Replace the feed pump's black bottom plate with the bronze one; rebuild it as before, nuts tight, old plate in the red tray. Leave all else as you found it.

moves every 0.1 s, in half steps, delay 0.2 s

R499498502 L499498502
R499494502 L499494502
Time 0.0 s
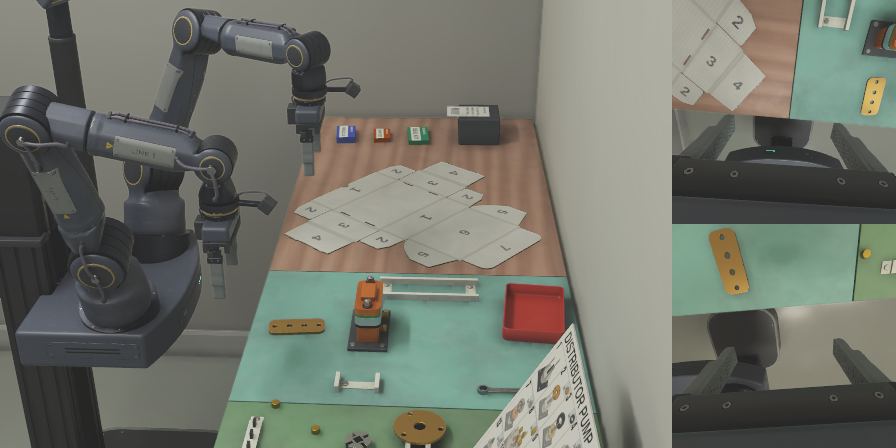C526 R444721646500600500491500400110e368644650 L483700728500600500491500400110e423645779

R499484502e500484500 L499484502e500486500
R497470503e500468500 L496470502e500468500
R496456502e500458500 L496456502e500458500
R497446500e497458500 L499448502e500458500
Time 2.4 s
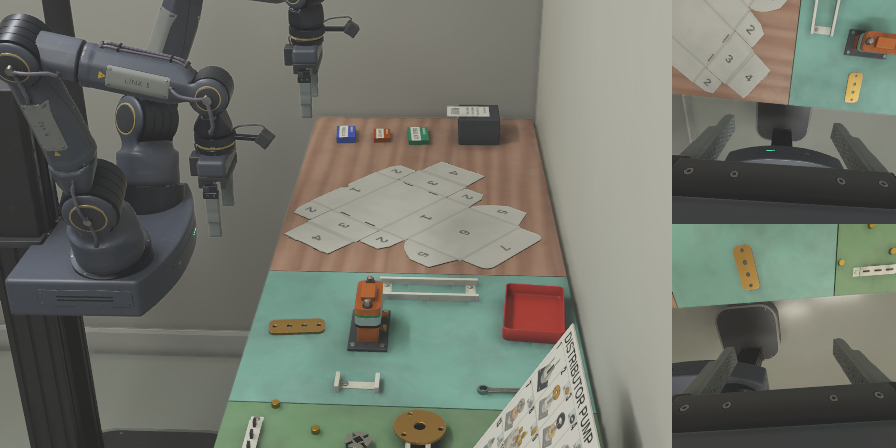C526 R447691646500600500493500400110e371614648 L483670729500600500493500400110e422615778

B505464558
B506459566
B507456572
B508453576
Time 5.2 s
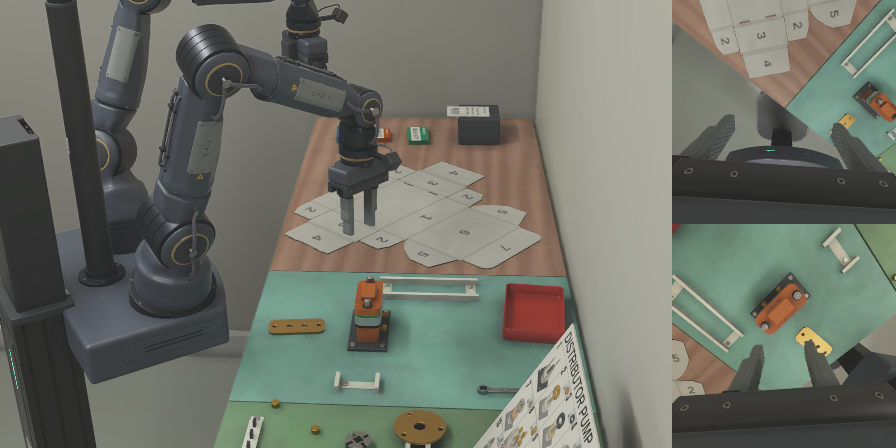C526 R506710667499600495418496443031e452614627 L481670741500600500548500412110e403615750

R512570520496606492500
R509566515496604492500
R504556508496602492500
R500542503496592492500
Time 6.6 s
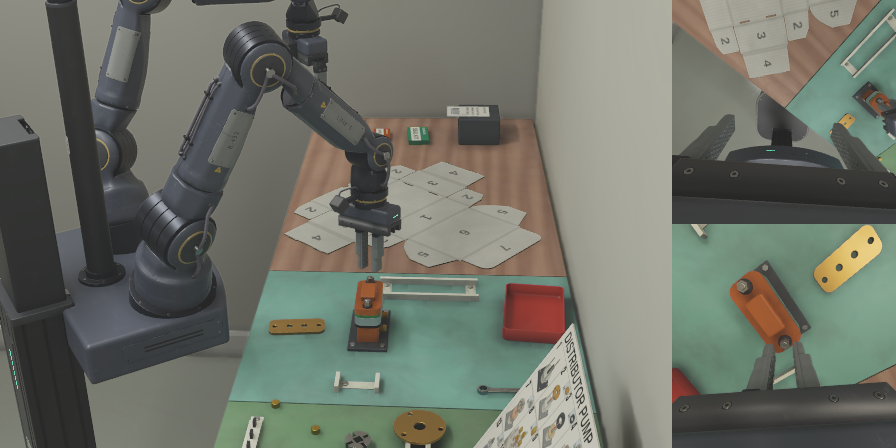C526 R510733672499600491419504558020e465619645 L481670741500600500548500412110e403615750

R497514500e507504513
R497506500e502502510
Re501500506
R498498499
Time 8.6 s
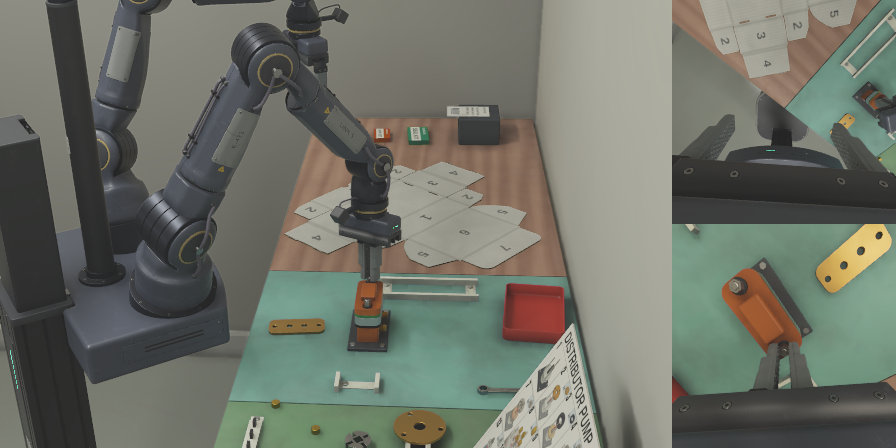C526 R509737672499600491419504558011e467620648 L481670741500600500548500412110e403614750

R496496502501386511500
R494496501503386513500
R494496501503386513500
R494496501500388513500
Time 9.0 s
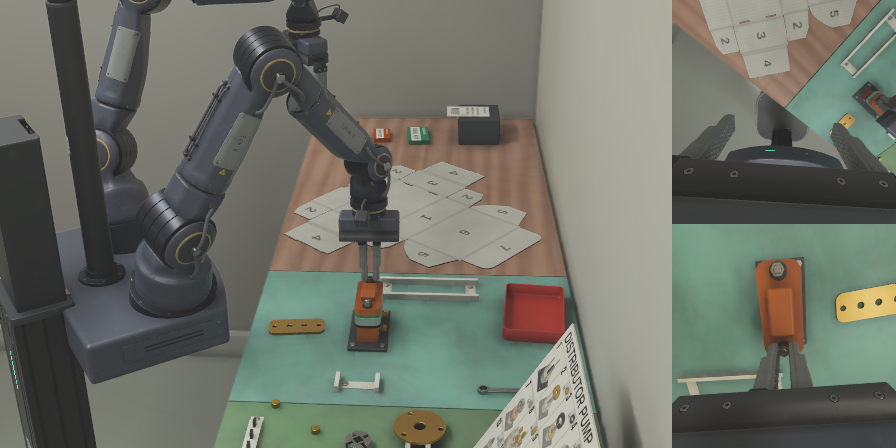C526 R509737672500600491401499488011e469620643 L481670741500600500548500412110e403614750

R494498501500390513500
R494498501500386513500
R494498501500384513500
R494498501500386513500e516514474
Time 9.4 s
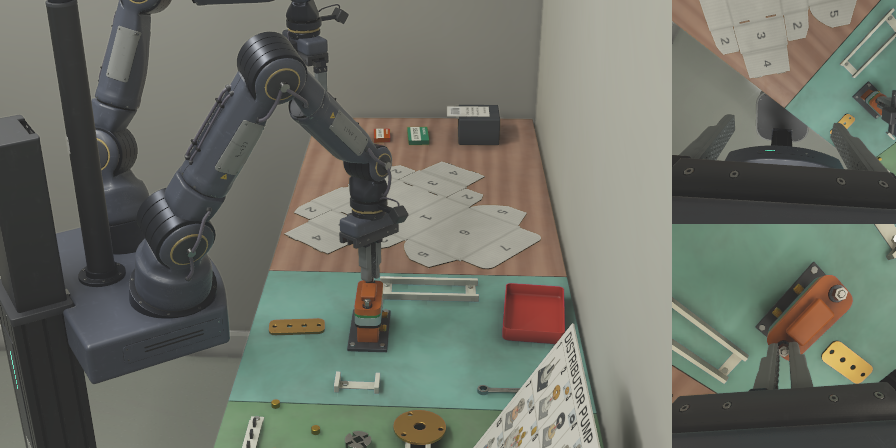C526 R510737672501600492442494419011e471622638 L481670741500600500548500412110e403614750

R494498501500388513500
R494498501498390512500
R494498501498386512500
R494498501498386512500
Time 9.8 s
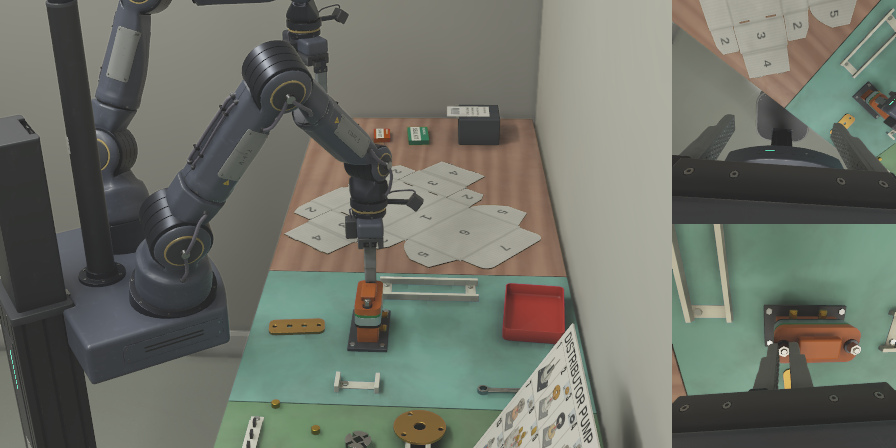C526 R510737672500600492521492403011e473624633 L481670741500600500548500412110e403615750

R494498501498390512500
R494498501500388513500
R494498501500388513500
R494498501501386511500e513516477
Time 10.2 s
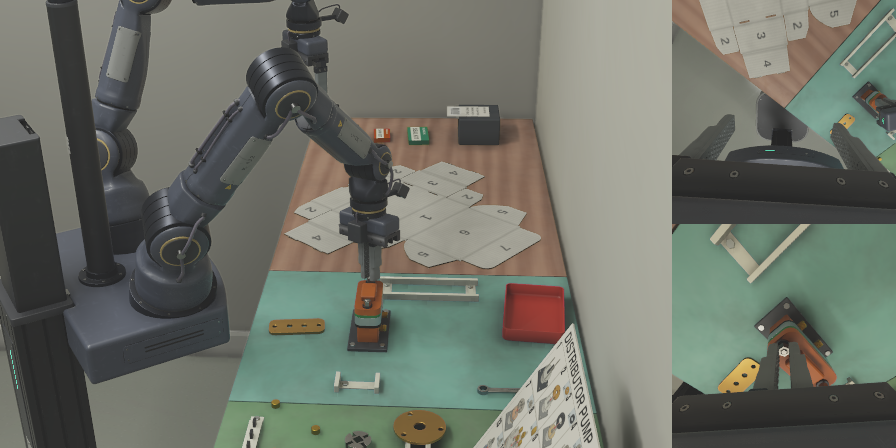C526 R510737672500600491587496450011e475626630 L481670741500600500548500412110e403614750

R494498501501388511500
R494498501500388513500
R494498501500388513500
R494498501500384513500
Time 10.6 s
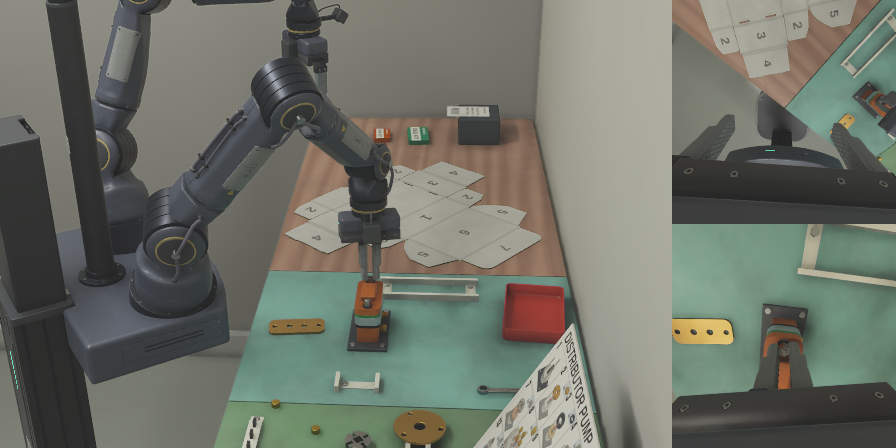C526 R509737672501600491595502530011e477628626 L481670741500600500548500412110e403614750

R494498501500388513500
R494498501500388513500e516522477
R494498501500388513500
R494498501500386513500
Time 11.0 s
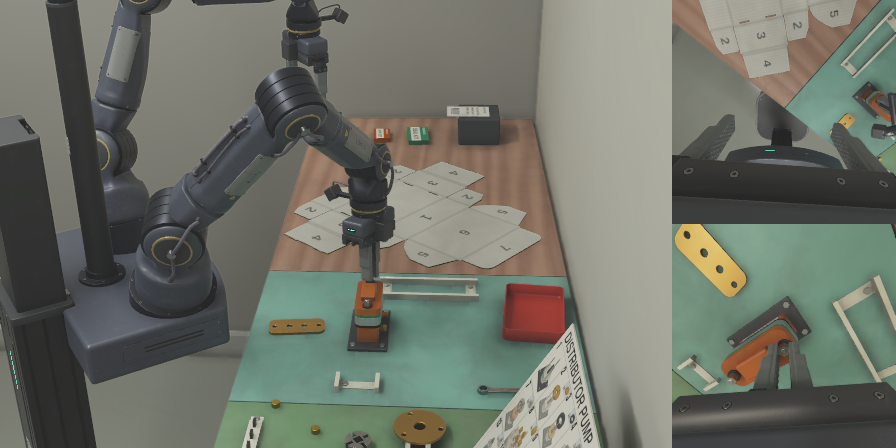C526 R509737672500600492542507591011e479631621 L481670741500600500548500412110e403615750

R496498502500388513500
R496498502500388513500
R496498502501388511500
R496498502501394511510e513524480
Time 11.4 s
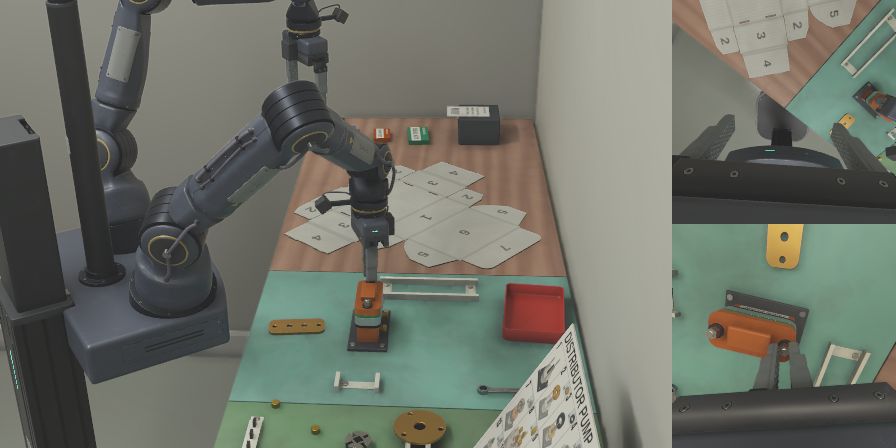C526 R509737672499600491460508591011e481635618 L481670740500600500548500412110e403614750

R496498502501432506507
R496496502
R496496502500496503500
hold
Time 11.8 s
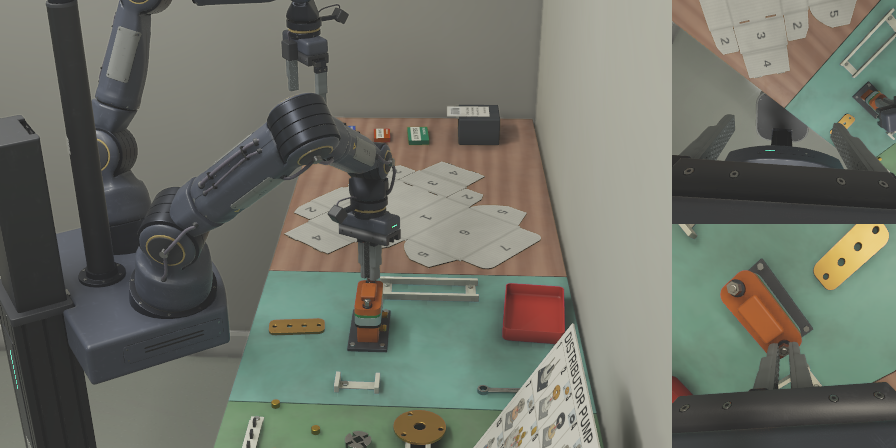C526 R509737672500600491420505560016e483638615 L481670741500600500548500412110e403615750

hold
hold
hold
R497498500499548494500
R497498500499594492500
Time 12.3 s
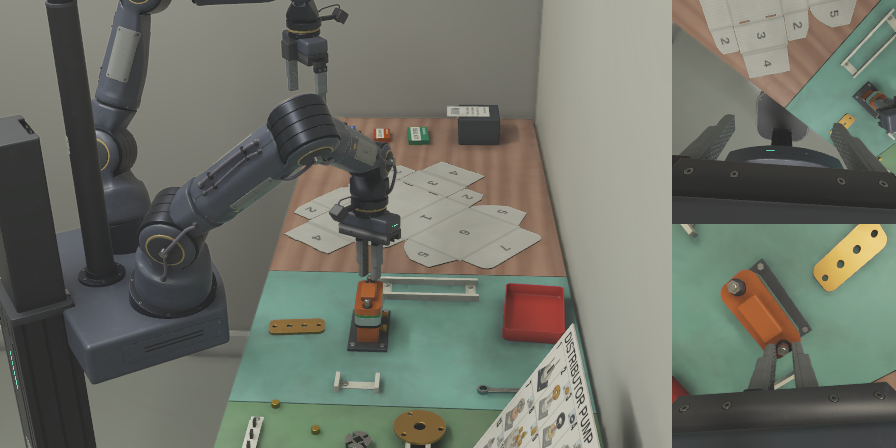C526 R509736672499600491420504560018e483638615 L481670741500600500548500412110e403615750

R497498500499612489500
R498498499499612489500e492484517
R497498500499614489500
R497498500499612492500
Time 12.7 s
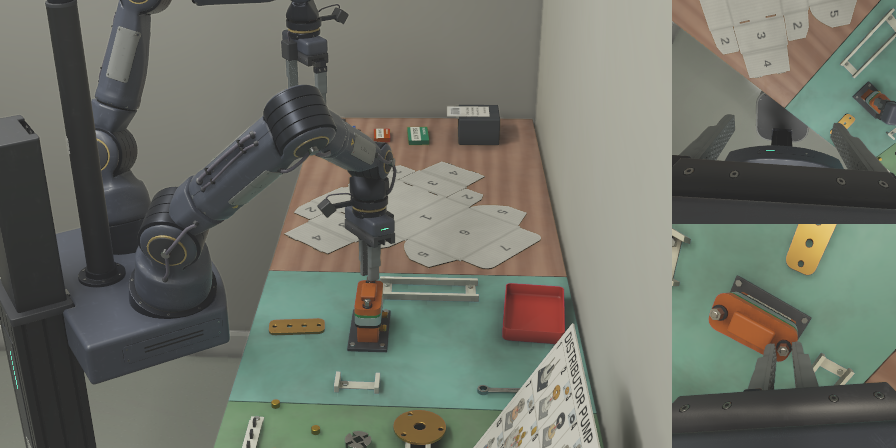C526 R509736672499600491473508596018e480634619 L481670741500600500548500412110e403615750

R497498500500616490500
R497498500499614489500
R497498500498612490500
R497500500498614490500
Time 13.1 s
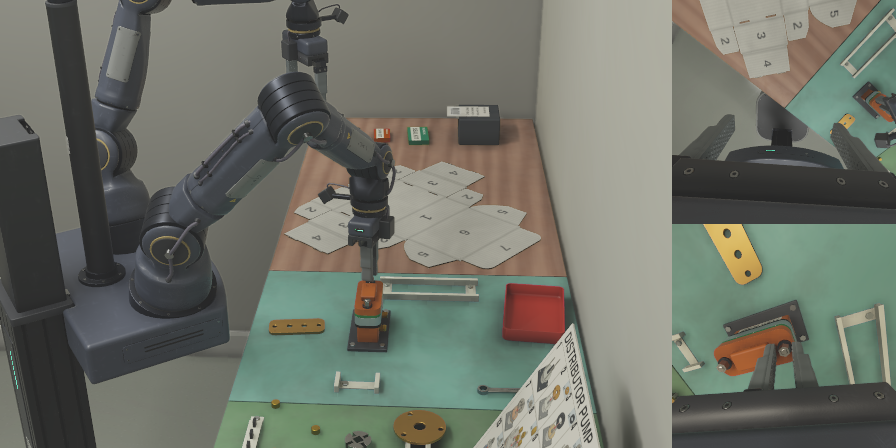C526 R509736672499600492553507585018e478630623 L481670741500600500548500412110e403615750

R500500500499614489500e495492516
R499498502499616489500
R497498500499612492500
R497498500500614490500
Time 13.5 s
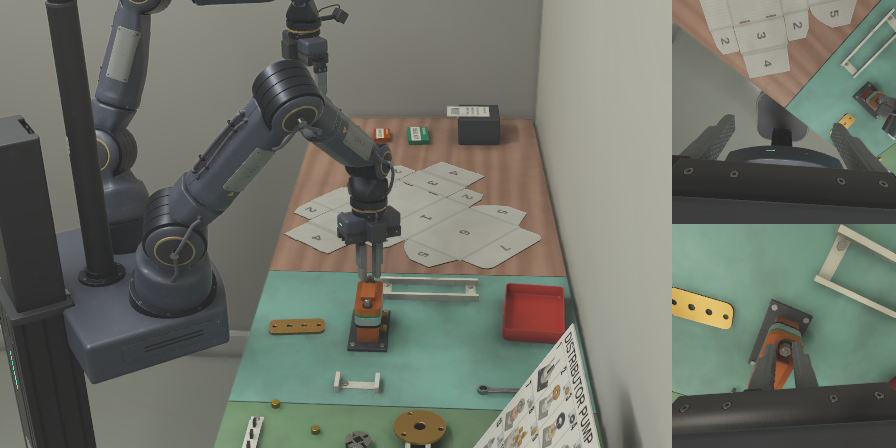C526 R509737672500600491598502517018e476628627 L481670741500600500548500412110e403615750

R498498499499612489500
R497498500498612490500
R497498500499614492500
R497498500499612492500
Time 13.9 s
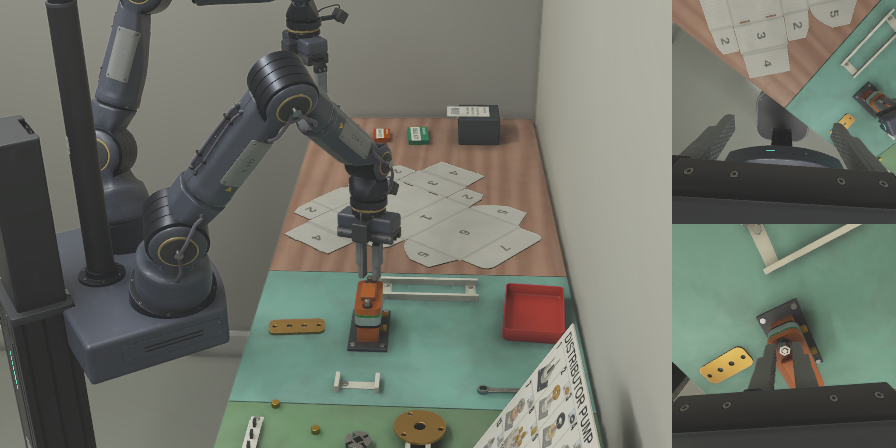C526 R509737672500600491579495438018e474625631 L481670741500600500548500412110e403615750

R497498500499614489500e495494516
R499498502499614489500
R498498499499614489500
R497498500498614490500
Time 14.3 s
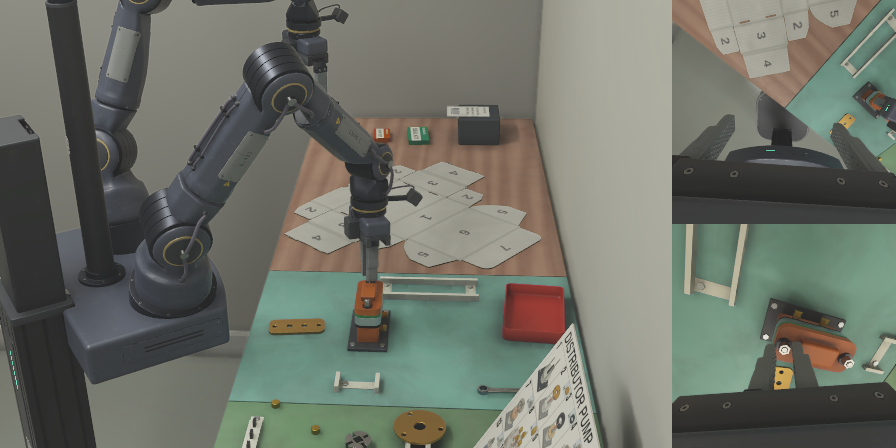C526 R509737672499600491507491401018e472624635 L481670741500600500548500412110e403615750

R497500500499612492500
R499500502500614490500
R497498500499612489500
R496498499498610490500
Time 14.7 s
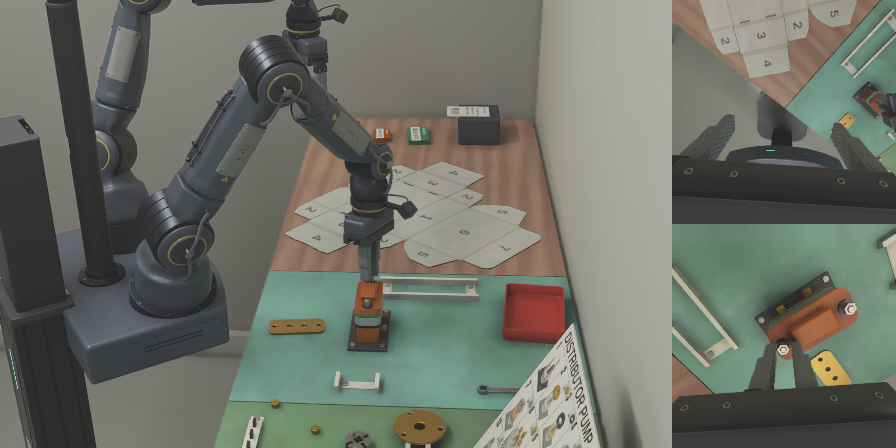C526 R509737672499600491430493429018e470622639 L481670741500600500548500412110e403615750

R497498500498612490500e495496519
R500498500499614489500
R498500499499612489500
R497500500499606492500
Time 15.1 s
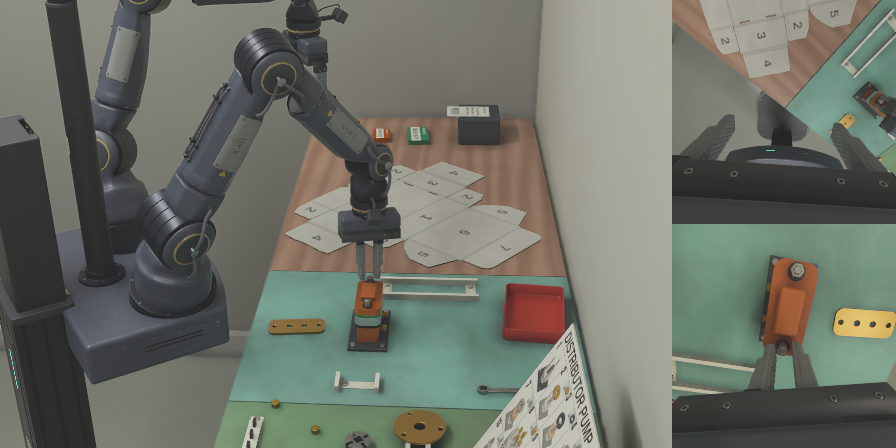C526 R509737672499600491400499504018e468620644 L481670741500600500548500412110e403615750

R497500500499568494500
R497500500500526497500
hold
R498498499500498500482
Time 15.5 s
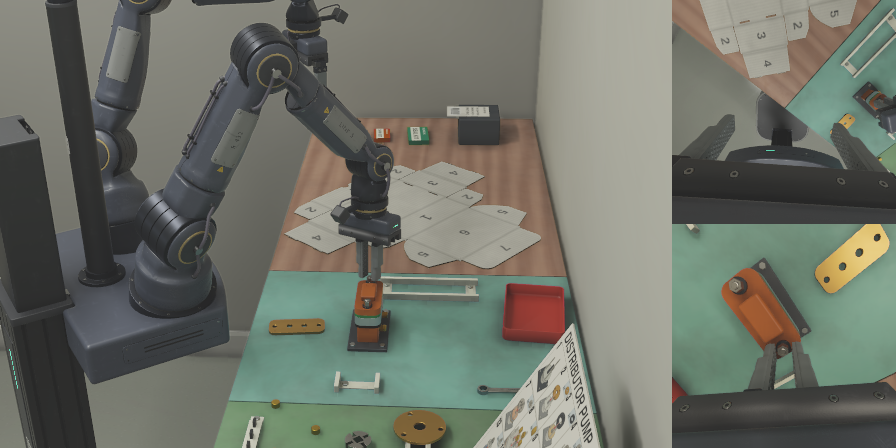C526 R509737672499600491420504560018e467620648 L481670741500600500548500412110e403615750

hold
hold
hold
hold
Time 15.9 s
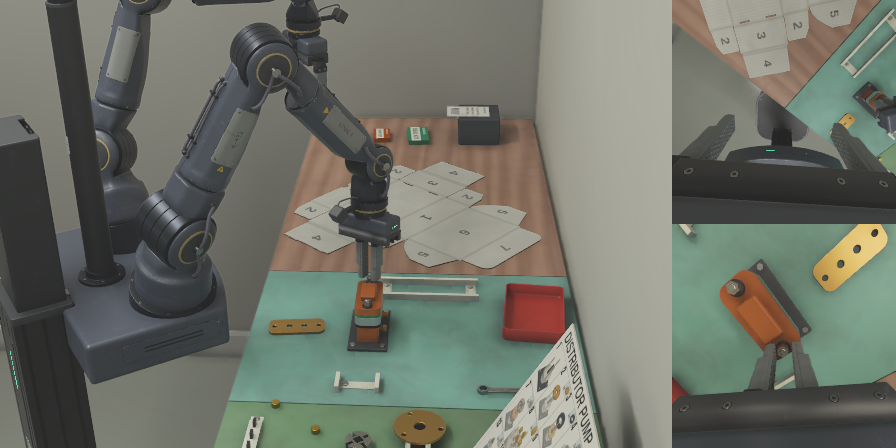C526 R509737672499600491420504560013e467620647 L481670741500600500548500412110e403615750

hold
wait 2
R496498502500454503500
R496498502501408508500
R496498502501388511500
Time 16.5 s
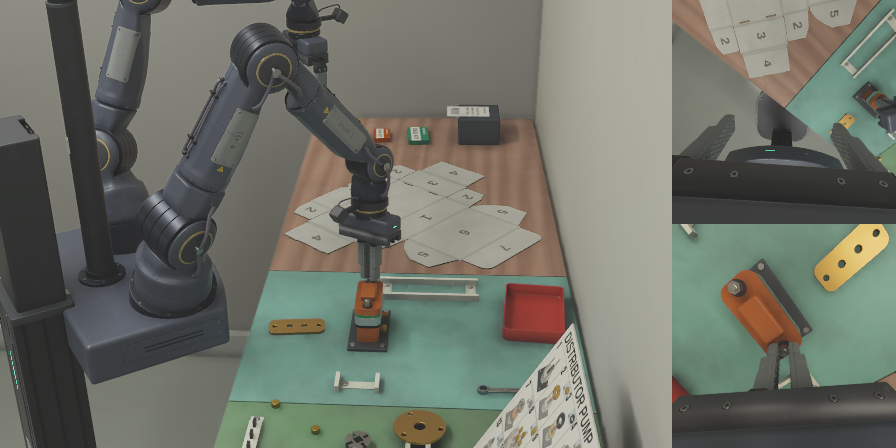C526 R509737672500600491414504550011e467620647 L481670741500600500548500412110e403615750

R496498502503388513500
R496498502503384513500
R496498502502384514500
R496498502500384513500
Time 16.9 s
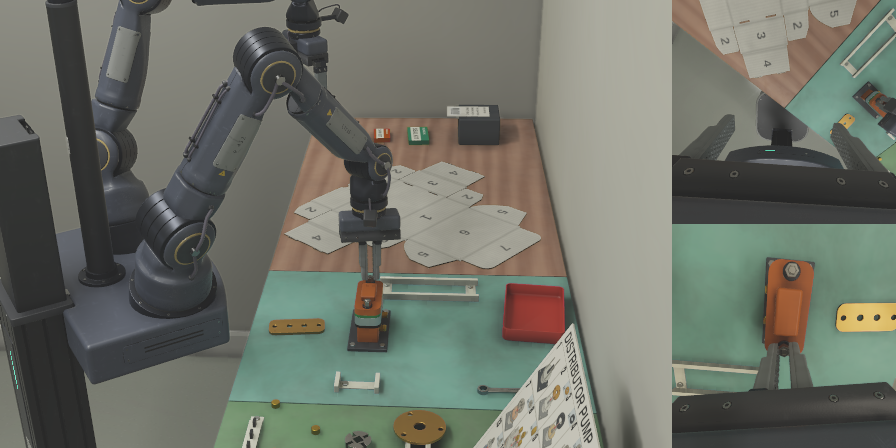C526 R510737672500600491404498471011e469621642 L481670741500600500548500412110e403615750

R494498501500384513500
R494498501500386513500
R494498501500386513500
R494498501500388513500
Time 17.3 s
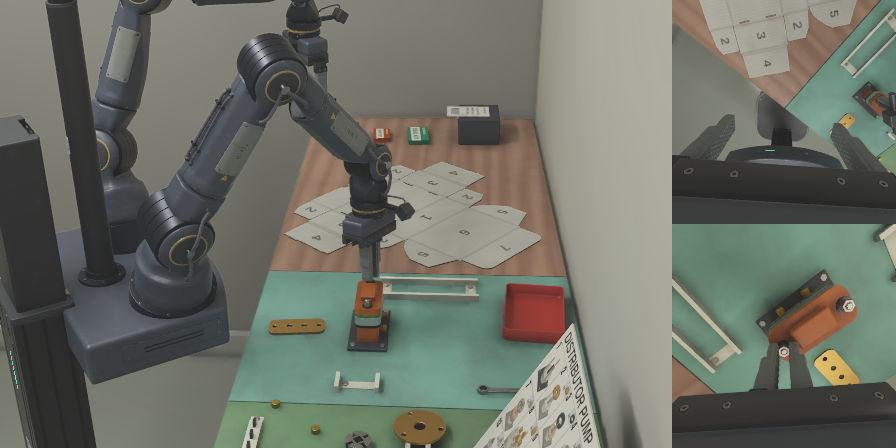C526 R510737672500600492459492409011e471622637 L481670741500600500548500412110e403615750

R494498501500384513500
R494498501498386512500
R494500501498386512500e516514477
R494500501500388513500
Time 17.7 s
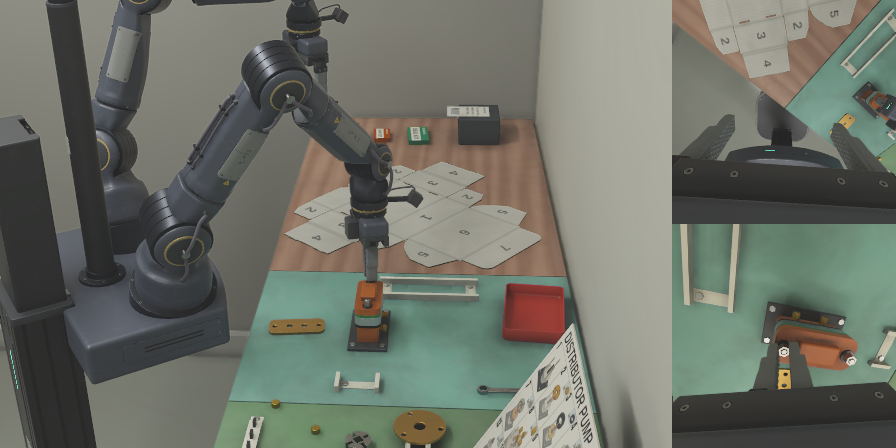C526 R510737672500600492540492409011e473624633 L481670741500600500548500412110e403615750

R494500501500384513500
R494500501501388511500
R494500501501386511500
R494500501500386513500
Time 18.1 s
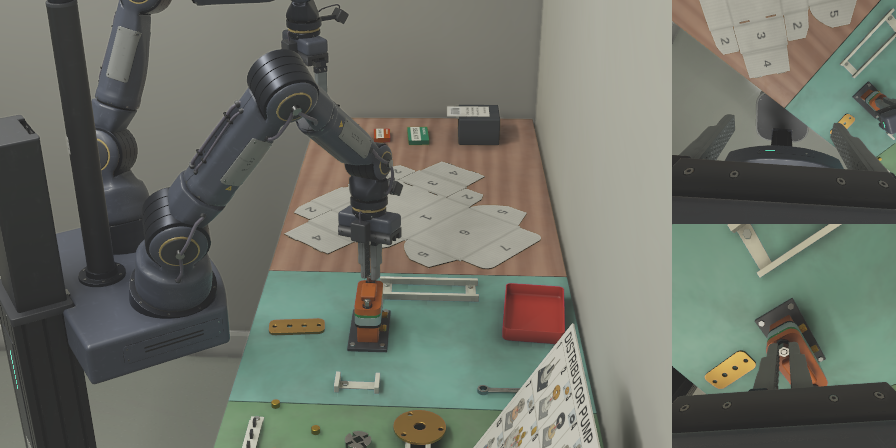C526 R510737672500600491595497468011e475626629 L481670741500600500548500412110e403615750

R496500499500388513500
R496500499500384513500
R496500499500386513500
R496500499500388513500e516520477
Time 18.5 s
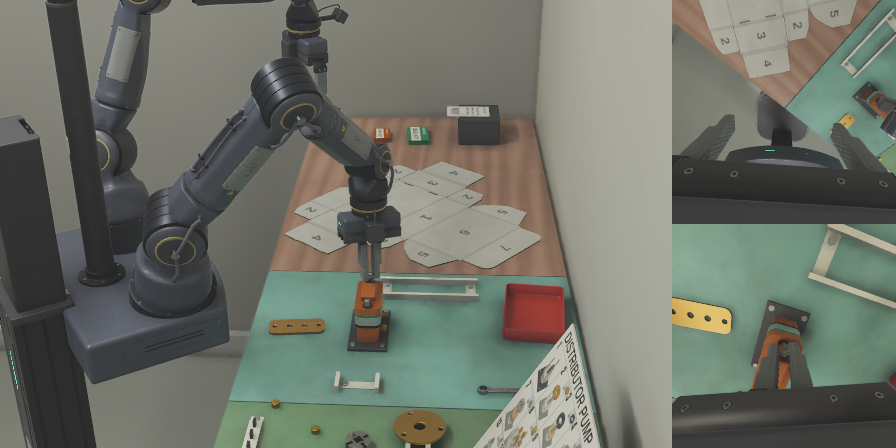C526 R509737672501600491587504549011e477629625 L481670741500600500548500412110e403615750

R496500499500388513500
R497500500500386513500
R497500500500384513500
R497500500501388511500
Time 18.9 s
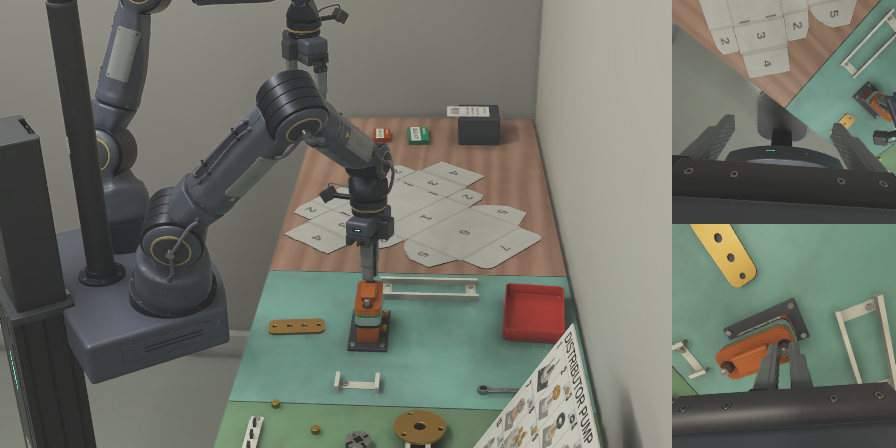C526 R509736672500600492521508597011e479632621 L481670741500600500548500412110e403614750

R496500502501388511500
R496500502501388511500e516526480
R496500502500394510510
R496498502501432506507
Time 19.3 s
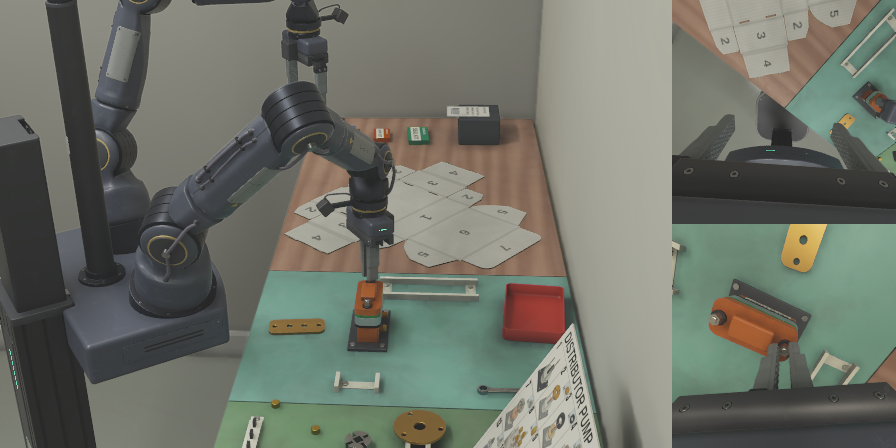C526 R509736672499600492442507581011e481636617 L481670741500600500548500412110e403615750

R496498502500476503500
R496498502500496503500
hold
hold
